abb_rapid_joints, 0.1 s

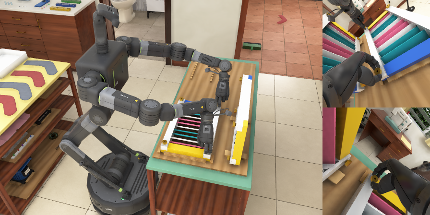R joints 86 12 -97 55 59 -101 125, 610 -187 81, 1 0 -100, 13 -99 0, 18, tips 16 30 124, 24 63 125, 6 63 125, -10 43 56, -22 42 51. L joints 79 26 -78 40 115 -76 -81, 610 194 80, 1 -1 -100, -3 100 -1, 18, tips 16 -31 124, 24 -63 125, 6 -63 125, -10 -43 56, -22 -42 51. Torso joints 292. Base. Camera 703 -1222 1171, -24 74 -63, 96 28 -3
T_ROB_R: MoveAbsJ [85.9,12.4,-96.7,54.6,59.2,-100.9,124.9], vmax, fine, tool0;
T_ROB_R: g_MoveTo 18.1;
T_ROB_R: Set_thumb [15.5,30.1,123.8];
T_ROB_R: Set_index [24.0,63.5,124.9];
T_ROB_R: Set_middle [5.9,62.9,125.0];
T_ROB_R: Set_ring [-10.1,43.3,55.8];
T_ROB_R: Set_little [-22.0,41.6,50.6];
T_ROB_L: MoveAbsJ [79.5,25.9,-78.0,39.8,114.6,-76.4,-81.2], vmax, fine, tool0;
T_ROB_L: g_MoveTo 17.8;
T_ROB_L: Set_thumb [16.0,-30.5,123.7];
T_ROB_L: Set_index [23.9,-63.4,124.9];
T_ROB_L: Set_middle [6.4,-63.1,125.1];
T_ROB_L: Set_ring [-9.7,-43.0,55.8];
T_ROB_L: Set_little [-21.9,-42.2,50.8];
Set_torso [291.5];
Set_base [0.0,0.0,0.0];

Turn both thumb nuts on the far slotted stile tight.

T_ROB_R: MoveAbsJ [85.9,12.5,-96.7,54.8,59.2,-100.8,124.8], vmax, fine, tool0;
T_ROB_R: g_MoveTo 3.2;
T_ROB_R: Set_thumb [17.6,44.1,119.8];
T_ROB_R: Set_index [22.7,55.6,122.7];
T_ROB_R: Set_middle [5.9,56.8,123.0];
T_ROB_R: Set_ring [-9.8,43.6,55.4];
T_ROB_R: Set_little [-21.6,41.7,50.6];
T_ROB_L: MoveAbsJ [79.7,25.9,-78.2,40.0,114.3,-76.4,-80.9], vmax, fine, tool0;
T_ROB_L: g_MoveTo 2.7;
T_ROB_L: Set_thumb [15.1,-46.6,118.7];
T_ROB_L: Set_index [22.6,-55.7,122.2];
T_ROB_L: Set_middle [6.4,-54.8,121.9];
T_ROB_L: Set_ring [-9.8,-43.2,55.7];
T_ROB_L: Set_little [-21.6,-42.2,50.7];
Set_base [0.0,0.1,0.0];
